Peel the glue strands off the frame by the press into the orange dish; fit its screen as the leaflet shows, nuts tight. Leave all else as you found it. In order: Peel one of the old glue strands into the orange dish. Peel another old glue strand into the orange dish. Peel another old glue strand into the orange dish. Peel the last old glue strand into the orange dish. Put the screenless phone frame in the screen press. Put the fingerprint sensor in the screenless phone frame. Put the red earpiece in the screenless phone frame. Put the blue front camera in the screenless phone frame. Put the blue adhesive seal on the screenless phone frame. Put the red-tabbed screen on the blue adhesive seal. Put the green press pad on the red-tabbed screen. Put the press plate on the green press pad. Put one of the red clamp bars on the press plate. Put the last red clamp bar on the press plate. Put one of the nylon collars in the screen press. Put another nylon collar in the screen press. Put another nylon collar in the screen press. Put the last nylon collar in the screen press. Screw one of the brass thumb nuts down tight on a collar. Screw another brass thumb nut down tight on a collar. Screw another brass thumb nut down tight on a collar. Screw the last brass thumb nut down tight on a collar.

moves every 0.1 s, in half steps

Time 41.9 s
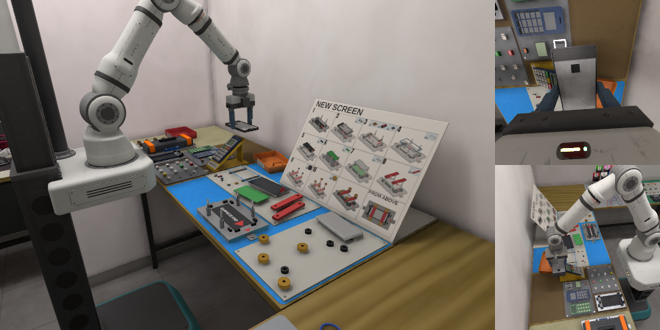C521 R493583572501600501584499555072e434464531

R492506382
R494506383500504500500
R492506382
R492506384
R494506385
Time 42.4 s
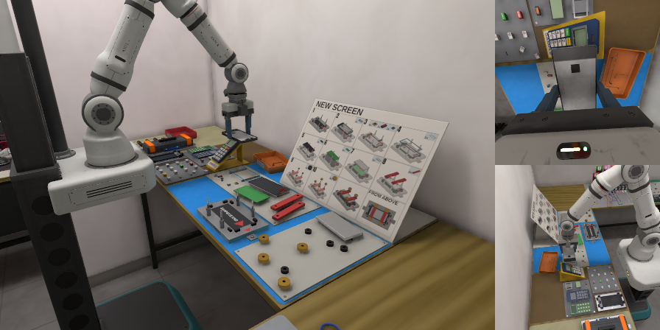C521 R491585543501600501585499553072e432459517

R494508383
R494508383
R492508382
R494506383
R494508383
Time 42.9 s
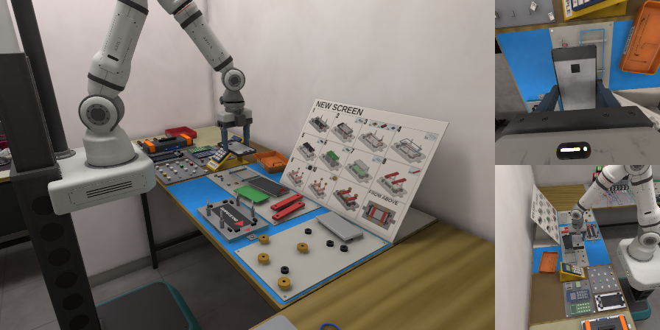C521 R489587513501600501585499553072e431456504

R494508383
R494508383
R494508383
R494508383
R494508383
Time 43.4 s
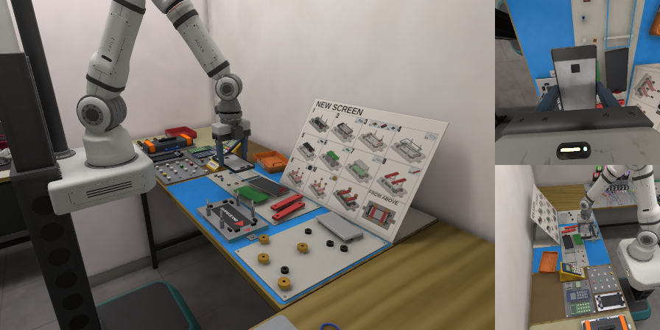C521 R487589484501600501585499553072e431456492

R494510383
R496512383
R497520387
R497538410
R498560438
